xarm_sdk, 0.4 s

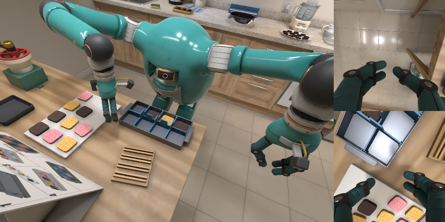R 467 -20 76, 1 2 -100, 74 68 2, 54, tips 0 -36 145, 12 35 147, -12 35 147. L 436 480 152, -2 11 -99, 11 -99 -11, 12, tips 0 15 145, 12 -14 146, -12 -14 146. Base. Camera 758 337 510, -65 -31 -69, -50 86 8
right.set_servo_cartesian([466.9, -19.6, 75.7, 179.0, -0.4, 132.7])
right.set_gripper_position(363)
right.move_thumb(0.0, -36.0, 145.2)
right.move_index(11.5, 35.0, 146.8)
right.move_middle(-11.5, 34.9, 146.5)
left.set_servo_cartesian([435.6, 480.5, 151.7, -173.6, 0.6, 6.1])
left.set_gripper_position(80)
left.move_thumb(0.0, 15.1, 145.0)
left.move_index(11.5, -13.7, 146.3)
left.move_middle(-11.5, -13.9, 146.4)
base.move(0.0, 0.0, 0.0)

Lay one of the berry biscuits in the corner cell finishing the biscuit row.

right.set_servo_cartesian([530.0, -67.7, 73.6, 179.5, 0.4, 106.1])
right.set_gripper_position(364)
right.move_thumb(0.0, -36.1, 145.2)
right.move_index(11.5, 35.1, 147.5)
right.move_middle(-11.5, 35.3, 146.6)
left.set_servo_cartesian([435.5, 480.5, 151.7, -173.6, 0.6, 6.1])
left.move_thumb(0.0, 15.3, 145.0)
left.move_index(11.5, -13.4, 146.3)
left.move_middle(-11.5, -13.4, 146.4)
